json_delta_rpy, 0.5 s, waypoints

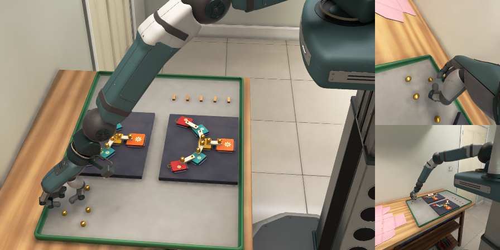R 688 311 28, 0 -1 -100, 90 43 -1, 9, tips 18 30 107, 18 64 108, 6 43 74. Base. Camera 317 1045 945, 8 -75 -66, -100 -10 -1

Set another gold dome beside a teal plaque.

{"arm": {"position": {"x": 4.4, "y": 10.9, "z": -16.8}, "rotation": {"roll": 0.4, "pitch": -0.3, "yaw": 0.3}, "grip": 0.10, "thumb": {"thumb_x": 0.0, "thumb_y": -0.2, "thumb_z": -0.1}, "index": {"index_x": -0.2, "index_y": -0.3, "index_z": -0.2}, "middle": {"middle_x": 0.0, "middle_y": 0.2, "middle_z": 0.3}}, "base": {"forward": -0.1, "left": 0.0, "turn_left": 0.0}}
